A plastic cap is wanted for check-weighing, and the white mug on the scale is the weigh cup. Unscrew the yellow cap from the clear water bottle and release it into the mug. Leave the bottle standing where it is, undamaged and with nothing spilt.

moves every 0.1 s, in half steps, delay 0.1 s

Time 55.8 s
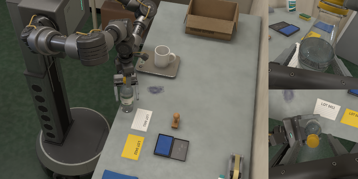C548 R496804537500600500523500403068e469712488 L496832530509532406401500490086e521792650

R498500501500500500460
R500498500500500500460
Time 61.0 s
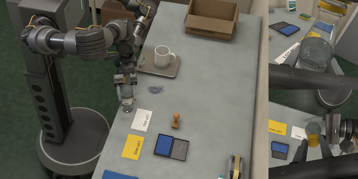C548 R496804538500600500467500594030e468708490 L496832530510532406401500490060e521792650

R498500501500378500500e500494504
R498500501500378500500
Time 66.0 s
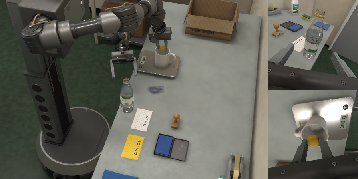C548 R543825613518598509403516518030e497736560 L493821560510532406401500490098e526788677

R499540503
R500530500
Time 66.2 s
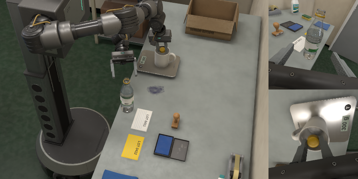C548 R543829613518598509403516518030e497738560 L493822560510532406401500490098e526788677

hold
R500504500
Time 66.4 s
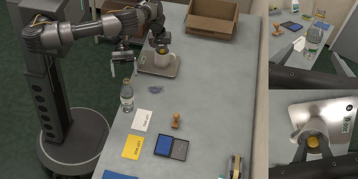C548 R543831613518598509403516518030e497740561 L493822560510532406401500490098e526788677

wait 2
R498500501500502500510
R500500500500502500508
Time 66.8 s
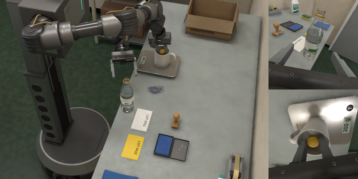C548 R543831613518598509403516518030e497740561 L493822560510532406401500490098e526788677

R499500498500500500500
hold
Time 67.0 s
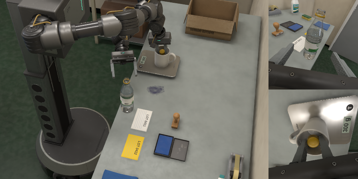C548 R543832613518598509403516519036e497740561 L493822560510532406401500490098e526788677

R500486500
R500464500
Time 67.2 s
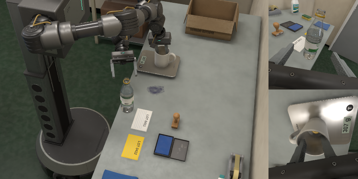C548 R543832613518598509403516518038e497740561 L493822560510532406401500490098e526788677

R500436500
R499412498
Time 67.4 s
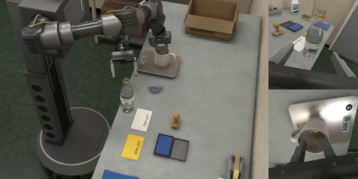C548 R543827613518598509403516518038e497736560 L494822560510532406401500490098e526788677

R498396501
R500390500
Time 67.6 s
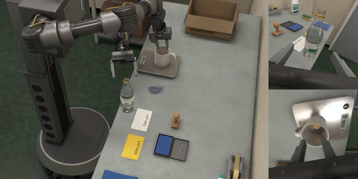C548 R543818613518598509403516518038e496729559 L493822560510532406401500490098e526788677

R500398500
R500418500
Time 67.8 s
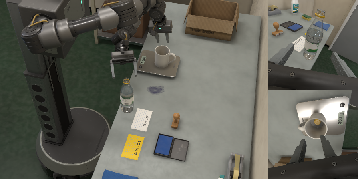C548 R543810613518598509403516518038e495726559 L493822560510532406401500490098e526788677

R500448500
R500476500
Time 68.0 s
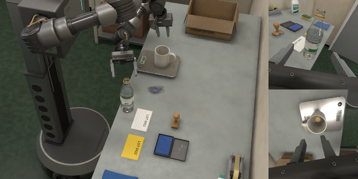C548 R543799613518598509403516518038e493719560 L493822560510532406401500490098e526788677

hold
hold
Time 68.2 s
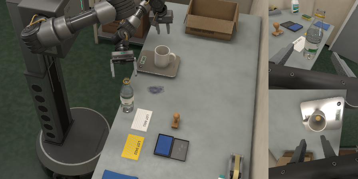C548 R543798613518598509403516518038e492718560 L493822560510532406401500490098e526788677

hold
hold
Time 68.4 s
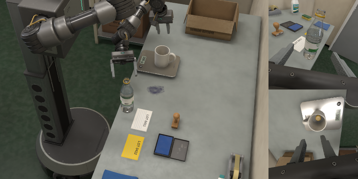C548 R543798613518598509403516518038e492718560 L493822560510532406401500490098e526788677

hold
hold
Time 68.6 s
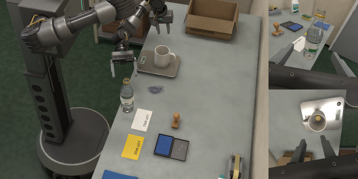C548 R543798613518598509403516518038e492718560 L493822560510532406401500490098e526788677

hold
hold
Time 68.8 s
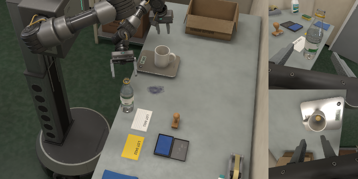C548 R543798613518598509403516518038e492718560 L493822560510532406401500490098e526788677

hold
hold
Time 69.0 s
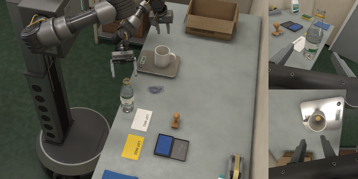C548 R543798613518598509403516518038e492718560 L493822560510532406401500490098e526788677

done
